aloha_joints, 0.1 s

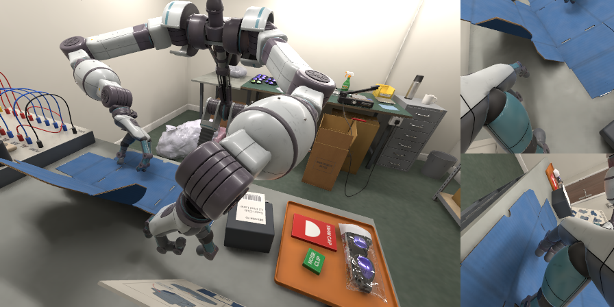R joints 86 57 -89 122 45 -31 -17, 620 -81 35, 53 3 -85, 4 100 7, 81, tips 22 7 154, 30 108 155, 6 108 154. L joints 97 34 -75 53 99 -80 -71, 865 291 66, -6 24 -97, -5 97 24, 64, tips 24 -26 133, 37 -165 128, 8 -54 93. Torso joints 472. Base. Camera 1109 436 491, -82 -25 -51, -34 94 9
[1.698, 0.596, -1.309, 0.926, 1.720, -1.404, -1.242, 0.54, 0.024, -0.026, 0.133, 0.037, -0.165, 0.128, 0.008, -0.054, 0.093, 1.505, 0.992, -1.555, 2.135, 0.785, -0.548, -0.304, 0.68, 0.022, 0.007, 0.154, 0.030, 0.108, 0.155, 0.006, 0.108, 0.154, 0.472, 0.000, 0.000, 0.000]

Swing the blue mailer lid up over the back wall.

[1.675, 0.573, -1.282, 0.907, 1.743, -1.391, -1.262, 0.55, 0.024, -0.025, 0.133, 0.037, -0.169, 0.126, 0.008, -0.054, 0.094, 1.487, 0.985, -1.557, 2.116, 0.772, -0.534, -0.308, 0.68, 0.022, 0.006, 0.154, 0.030, 0.109, 0.155, 0.006, 0.108, 0.154, 0.472, 0.000, 0.000, 0.000]
